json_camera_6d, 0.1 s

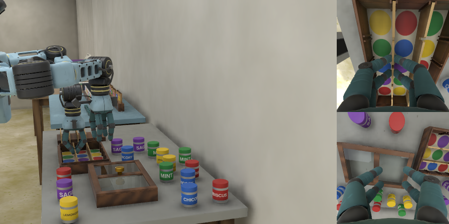R -214 75 1414, 1 98 19, -41 -17 90, 41, tips 19 -29 131, 19 29 131, -19 29 131, -19 -29 131. L -358 143 1673, 1 98 18, 96 -6 27, 0, tips 19 7 130, 19 -7 130, -19 -7 130, -19 7 130. Base. Camera 502, -1 -98 -19
{"right": {"position": [-0.214, 0.075, 1.414], "rotation": [-0.914, 0.092, -0.395, -0.405, -0.172, 0.898], "gripper": 0.041, "thumb": [0.019, -0.029, 0.131], "index": [0.019, 0.029, 0.131], "middle": [-0.019, 0.029, 0.131], "ring": [-0.019, -0.029, 0.131]}, "left": {"position": [-0.358, 0.143, 1.673], "rotation": [-0.278, -0.166, 0.946, 0.960, -0.062, 0.272], "gripper": 0.000, "thumb": [0.019, 0.007, 0.130], "index": [0.019, -0.007, 0.130], "middle": [-0.019, -0.007, 0.130], "ring": [-0.019, 0.007, 0.130]}, "base": [0.000, 0.000, 0.000]}

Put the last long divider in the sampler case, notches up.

{"right": {"position": [-0.214, 0.075, 1.414], "rotation": [-0.914, 0.092, -0.395, -0.405, -0.171, 0.898], "gripper": 0.042, "thumb": [0.019, -0.029, 0.131], "index": [0.019, 0.029, 0.131], "middle": [-0.019, 0.029, 0.131], "ring": [-0.019, -0.029, 0.131]}, "left": {"position": [-0.359, 0.150, 1.675], "rotation": [-0.279, -0.166, 0.946, 0.960, -0.063, 0.272], "gripper": 0.000, "thumb": [0.019, -0.005, 0.123], "index": [0.019, 0.013, 0.118], "middle": [-0.019, 0.013, 0.119], "ring": [-0.019, -0.013, 0.119]}, "base": [0.000, 0.000, 0.000]}
